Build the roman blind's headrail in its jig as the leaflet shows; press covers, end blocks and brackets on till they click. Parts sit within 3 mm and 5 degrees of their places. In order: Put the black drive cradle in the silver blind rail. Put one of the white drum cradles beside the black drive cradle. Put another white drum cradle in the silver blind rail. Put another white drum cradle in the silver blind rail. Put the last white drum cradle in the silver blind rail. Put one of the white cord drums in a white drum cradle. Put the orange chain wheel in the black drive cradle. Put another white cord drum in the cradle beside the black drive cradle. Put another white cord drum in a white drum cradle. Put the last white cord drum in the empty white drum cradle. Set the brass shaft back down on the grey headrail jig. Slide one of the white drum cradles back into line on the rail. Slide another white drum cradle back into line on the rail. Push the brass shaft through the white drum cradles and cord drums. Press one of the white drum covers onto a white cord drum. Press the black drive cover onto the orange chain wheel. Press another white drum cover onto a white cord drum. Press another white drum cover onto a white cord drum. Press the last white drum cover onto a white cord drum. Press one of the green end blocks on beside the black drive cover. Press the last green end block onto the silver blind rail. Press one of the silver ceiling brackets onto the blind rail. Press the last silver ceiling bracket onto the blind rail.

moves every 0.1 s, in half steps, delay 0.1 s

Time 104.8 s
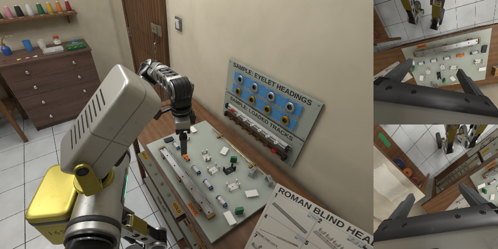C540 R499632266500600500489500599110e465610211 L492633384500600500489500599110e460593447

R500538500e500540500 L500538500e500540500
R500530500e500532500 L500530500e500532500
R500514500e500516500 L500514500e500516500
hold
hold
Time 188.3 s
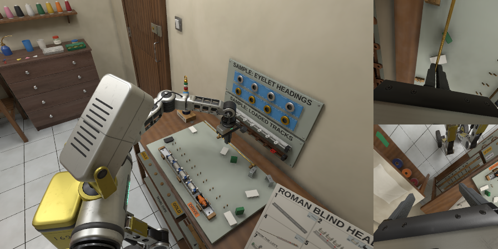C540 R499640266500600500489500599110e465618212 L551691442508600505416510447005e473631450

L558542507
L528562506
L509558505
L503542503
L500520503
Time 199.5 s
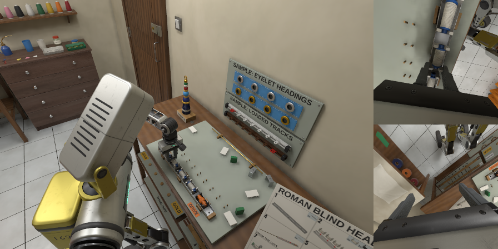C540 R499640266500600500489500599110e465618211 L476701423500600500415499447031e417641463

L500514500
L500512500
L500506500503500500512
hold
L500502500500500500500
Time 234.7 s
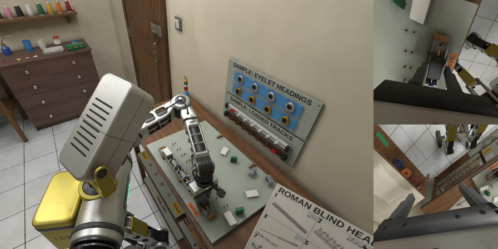C540 R499640266500600500489500599110e465618211 L512701366500600500415500447043e490626432

L500498500
L501486502
L504474499500496500500
L515470490500478500500
L527472483500460500524
L538484480500446500500e516488472
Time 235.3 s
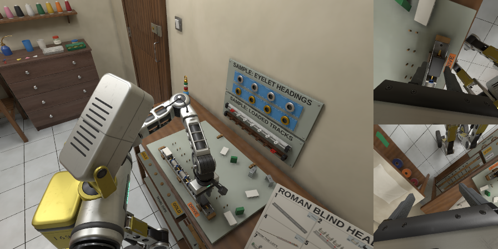C540 R499640266500600500489500599110e465618211 L513697365500600500419500441043e490624431

L542496476500438500500e521492462
L544500475500436500500e521496462
L544502475500436500500e519498464
L544502475500436500500
L544500472500434500500
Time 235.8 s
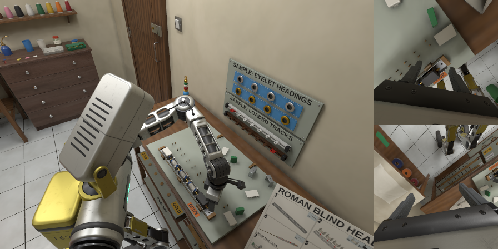C540 R499640266500600500489500599110e465618211 L525695359500600500464500407067e495622422

L545500473500434500500
L544500475500436497500
L539504479500444497500
L532510482500454500500
L520520489500470500500
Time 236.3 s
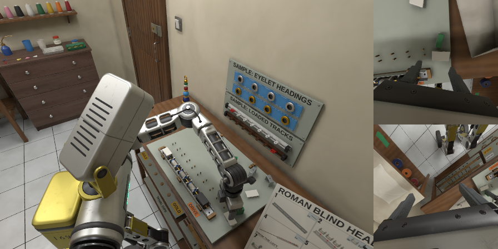C540 R499640266500600500489500599110e465618211 L536695352500600500524500403067e499623411

L508526494500486500500
L503518497
hold
L500500500499500498500
hold
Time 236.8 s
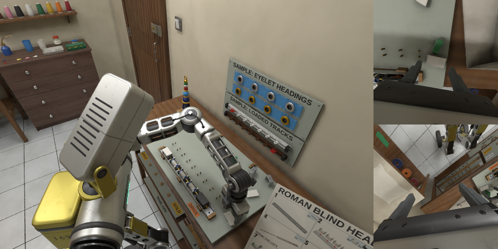C540 R499640266500600500489500599110e465618211 L539699350500600500538500407067e501626408

hold
L501518502
L503538500503500500500
L502546499
L500540497
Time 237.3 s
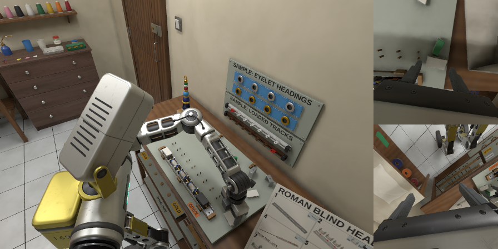C540 R499640266500600500489500599110e465618211 L539703350500600501538501407067e501628407

L498526501
L500508500
hold
L500498500500500500480
L500500500
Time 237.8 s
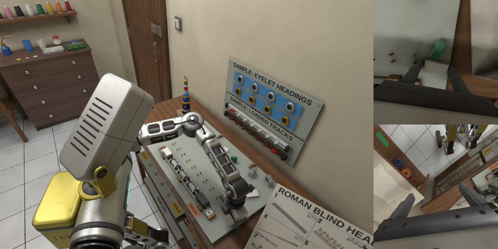C540 R499640266500600500489500599110e465618211 L539709350500600501538501407067e502631406

L500500500
hold
hold
L500500500500500500490
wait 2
L500486500
L500470500
L498448501
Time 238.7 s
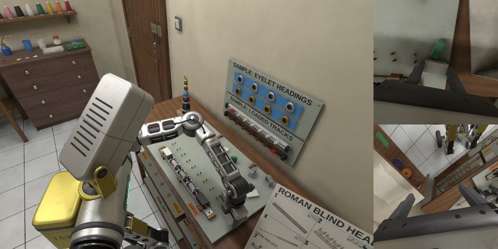C540 R499640266500600500489500599110e465618211 L539707350500600501538501407054e502630407

L492432506
L474440521500498500500
L455460539500494500500
L437482556498492501500e466470569
L428496564498490501500
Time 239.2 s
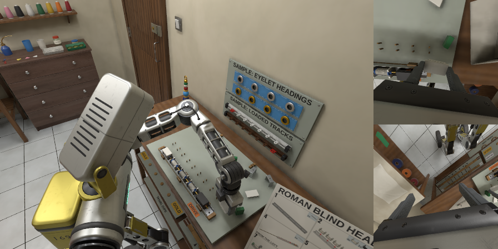C540 R499640266500600500489500599110e465618211 L532693356501600501540500409054e498621414

L423500567501490502500
L422500569501490502500
L423502567501490502500
L425502566501490502500
L433502557501492502500
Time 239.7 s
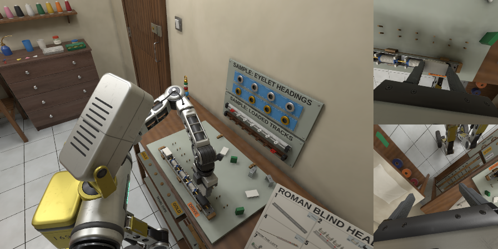C540 R499640266500600500489500599110e465618211 L511693375500600501549500413054e484617436

L445506547500494500500
L466514531500496500500
L484522515
L495516504501498502500
hold
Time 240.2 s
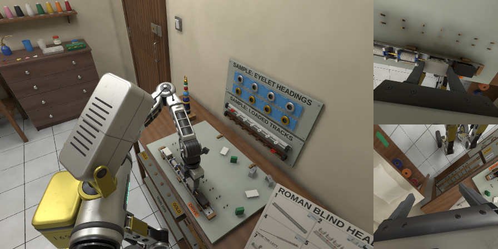C540 R499640266500600500489500599110e465618211 L501696384500600501553501415054e474620447

hold
hold
L502508499
L503514497502502499500
L503518497e509500492
L502516499
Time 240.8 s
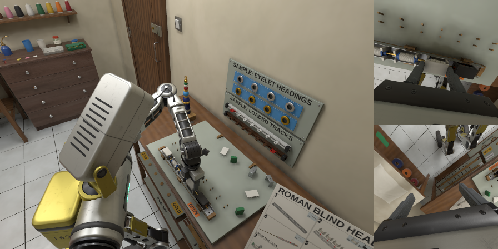C540 R499640266500600500489500599110e465618211 L501698384500600501553501415054e475620446

hold
L500504500
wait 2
L500512500
L500518500
L500526500
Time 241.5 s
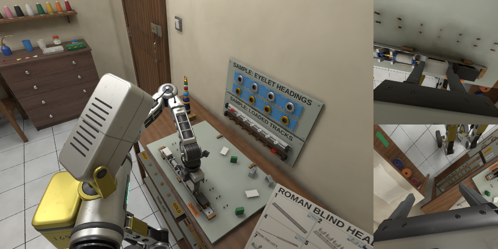C540 R499640266500600500489500599110e465618211 L501700383501600502553501415054e476620446

L501530502
L501532502
L501530502
L501524502
L501518502
L501512502
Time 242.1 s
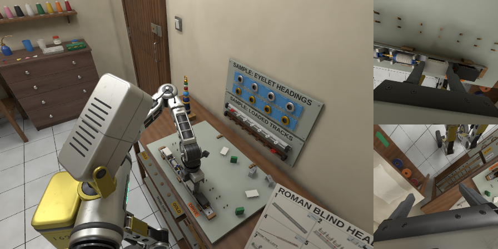C540 R498640266500600500489500599110e465618211 L501700383500600501552501415054e476621446

L501506502
L501504502
hold
hold
L501504502500500500510
L501504502500500500508
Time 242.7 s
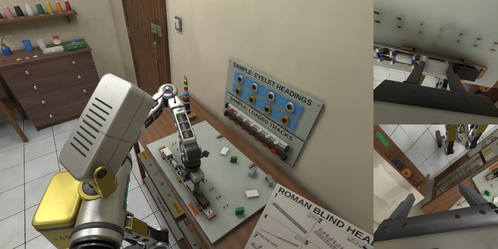C540 R499640266500600500489500599110e465618211 L501700383500600501552501415054e476621446

hold
hold
L502492499
L504478499
L522472498500504500500
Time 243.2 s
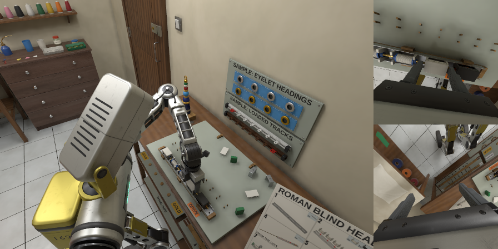C540 R499640266500600500489500599110e465618211 L502699383500600501552501415062e476621446

L550476495500508500500
L577484494500514500480e530490470
L596494492500518500500
L606500491500518500500
L609502491500518500500
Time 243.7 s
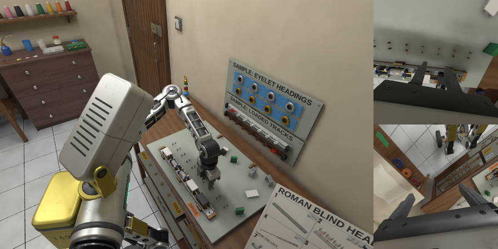C540 R499640266500600500489500599110e465618211 L520694382500600501542501409042e481619440

L607500493500518500500
L609500491499518498500
L609500491499520498500
L609500491499520498500
L602502492499518498500
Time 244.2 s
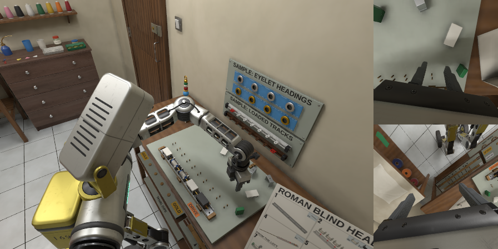C540 R499640266500600500489500599110e465618211 L550694379500600500525500403042e494624425

L590506494500514497500
L564516497502510499500
L534526498500506500500
L514524499
hold
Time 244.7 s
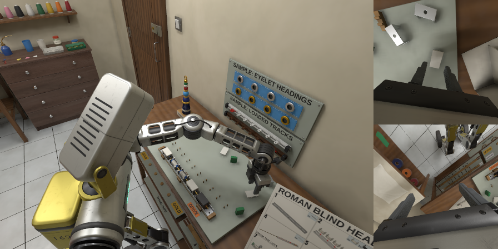C540 R499640266500600500489500599110e465618211 L568698378499600500516500401042e502633406

hold
L500500500502500499500
hold
L500506500
L500514500
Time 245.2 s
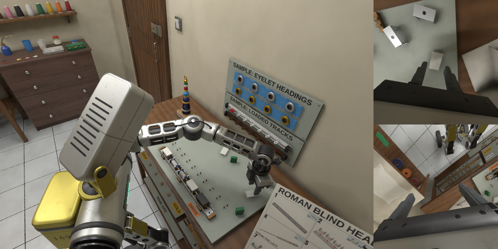C540 R499640266500600500489500599110e465618211 L568699377500600500515500401042e502634405

L500528500
L501542502
L501544502
L500534500
L499520498
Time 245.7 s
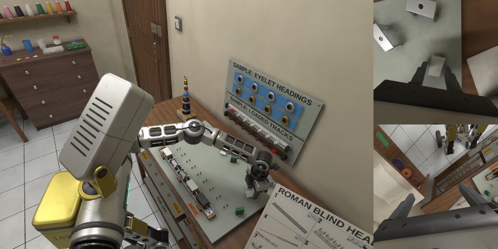C540 R499640266500600500489500599110e465618211 L568708378500600500515500401042e503638404

L500508500
hold
hold
L500500500500500500480
hold
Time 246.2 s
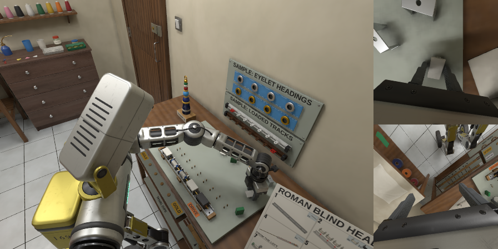C540 R499640266500600500489500599110e465618211 L568710378500600500515500401042e503640404

hold
hold
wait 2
L500484500
L500464500
L496442501500502500500
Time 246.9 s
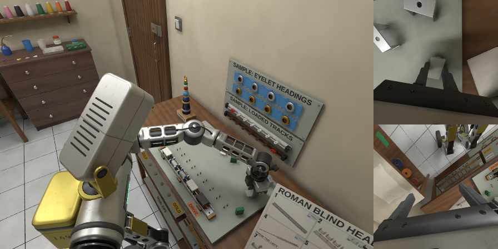C540 R499640266500600500489500599110e465618211 L568707378500600500515500401031e503639404

L487428503500506500500
L462442510500516500500e480446552
L434468520500528500500e469456579
L411488526500538503500e455468593
L397496529500544503500
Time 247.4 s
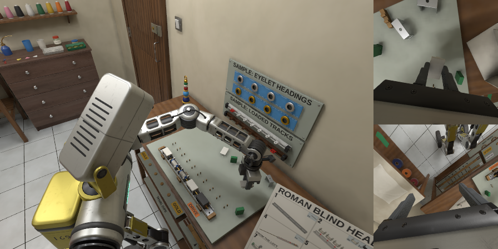C540 R499640266500600500489500599110e465618211 L558694381501600501500501400031e498628416

L393500530500546500500
L392500531498546501500
L392502531500546503500
L394502532501546502500
L394502532501546502500
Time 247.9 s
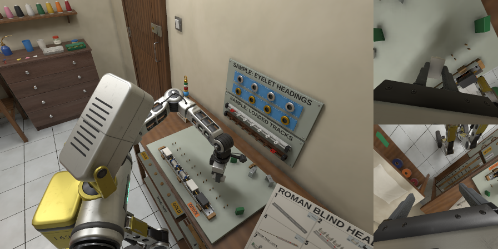C540 R499640266500600500489500599110e465618211 L528694389501600500458501409031e483623440

L392502531500546503500e426504558
L392502531500546503500e422508553
L396502530501546502500e420510547
L406502527500542500500
L424504523500534500500
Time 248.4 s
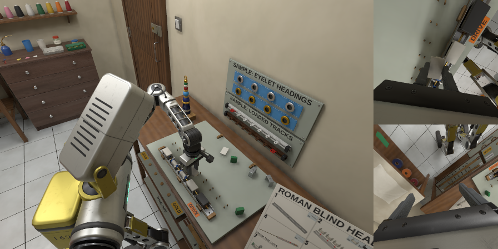C540 R499640266500600500489500599110e465618211 L500694398501600500424501436031e462625456

L451516516501522502500
L477524506501510502500
L491516502
hold
hold
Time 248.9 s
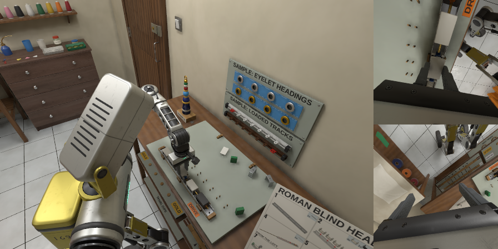C540 R499640266500600500489500599110e465618211 L490697401501600500415501447031e451629460

hold
L503508497
L505516496
L503518497500502500500
L502516499
L500508500500500500500
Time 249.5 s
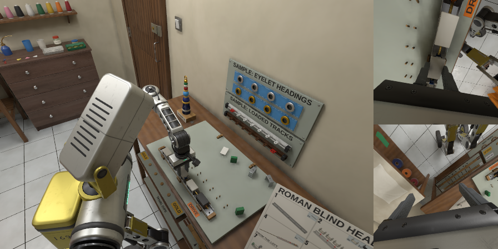C540 R499640266500600500489500599110e465618211 L491700400500600500415501447031e453630460

hold
hold
L500512500
L500520500
L500526500
L500530500
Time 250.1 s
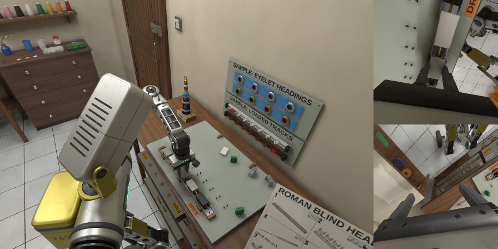C540 R498640266500600500489500599110e465618211 L491701400501600500415501447031e453630460

L500532500
hold
L500526500
L500518500
L500512500
L500506500
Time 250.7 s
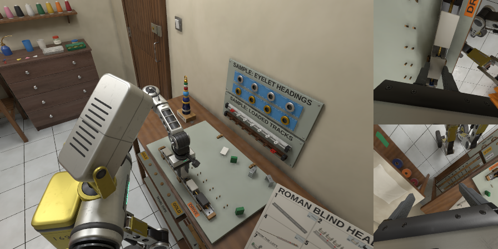C540 R498640266500600500489500599110e465618211 L491701400501600501415501447031e453631460

L500504500
hold
hold
L500504500500500500512
hold
hold
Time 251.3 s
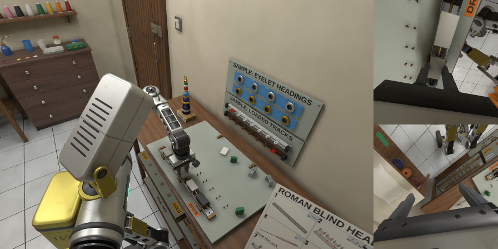C540 R499640266500600500489500599110e465618211 L491701400501600500415501447042e453631460

hold
L501494502
L503482503
L513472510500508500500
L532468523500518500500
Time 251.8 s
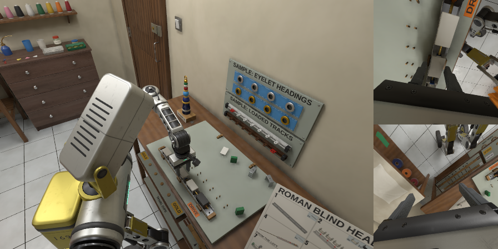C540 R499640266500600500489500599110e465618211 L491699401501600500415501448043e453630460

L551476538498528501500e496490501
L566490552500538500500e505490496
L576498559500544500500
L580500561500546500500
L579500562500546500500
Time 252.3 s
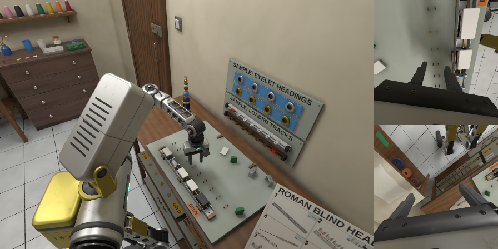C540 R499640266500600500489500599110e465618211 L508694413500600500402500478043e453628460

L579500562502546499500
L580502561502546499500
L580500561502546499500
L580500561502546499500
L580500561500546500500e551498471
